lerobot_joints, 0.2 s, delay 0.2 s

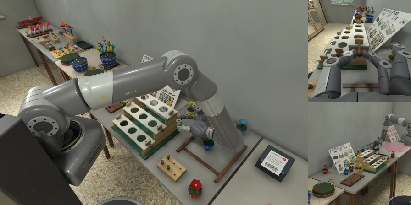R joints 53 77 -13 76 26 120 -112, 480 -303 182, 50 83 -26, 86 -52 0, 10, tips 0 -18 175, 30 95 177, 0 16 178, -30 102 174. Torso joints 927. Base. Camera -200 -419 856, 72 28 -63, 31 -95 -6
{"j1.pos": 53.5, "j2.pos": 77.5, "j3.pos": -12.8, "j4.pos": 76.1, "j5.pos": 25.6, "j6.pos": 120.2, "j7.pos": -111.9, "grip.pos": 7, "thumb_x.pos": 0.0, "thumb_y.pos": -17.8, "thumb_z.pos": 175.3, "index_x.pos": 30.3, "index_y.pos": 94.5, "index_z.pos": 176.6, "middle_x.pos": 0.0, "middle_y.pos": 15.6, "middle_z.pos": 177.6, "ring_x.pos": -30.3, "ring_y.pos": 101.7, "ring_z.pos": 174.2, "t1.pos": 927.3, "forward.pos": 0.0, "left.pos": 0.0, "turn_left.pos": 0.0}

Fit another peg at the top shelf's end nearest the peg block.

{"j1.pos": 52.8, "j2.pos": 77.7, "j3.pos": -12.4, "j4.pos": 76.8, "j5.pos": 26.2, "j6.pos": 120.4, "j7.pos": -112.3, "grip.pos": 0, "thumb_x.pos": 0.0, "thumb_y.pos": -4.1, "thumb_z.pos": 169.5, "index_x.pos": 30.3, "index_y.pos": 94.4, "index_z.pos": 176.7, "middle_x.pos": 0.0, "middle_y.pos": -6.3, "middle_z.pos": 167.8, "ring_x.pos": -30.3, "ring_y.pos": 107.6, "ring_z.pos": 169.9, "t1.pos": 927.3, "forward.pos": 0.0, "left.pos": 0.0, "turn_left.pos": 0.0}
